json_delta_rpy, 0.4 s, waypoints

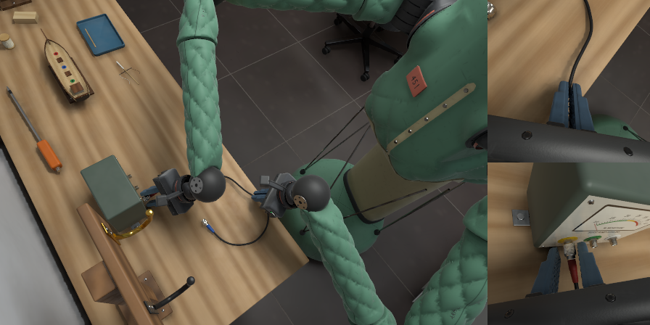R 840 6 38, 72 -22 -65, 29 -77 58, 24. L 545 67 38, 39 -36 -85, -68 -73 0, 4. Camera 764 327 897, -22 -39 -90, -96 26 12

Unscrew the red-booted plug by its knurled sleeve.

{"right": {"position": {"x": 0.9, "y": -2.3, "z": -0.9}, "rotation": {"roll": 47.3, "pitch": 15.3, "yaw": 7.0}, "grip": 0.21}, "left": {"position": {"x": 0.0, "y": 0.1, "z": 0.1}, "grip": 0.00}}
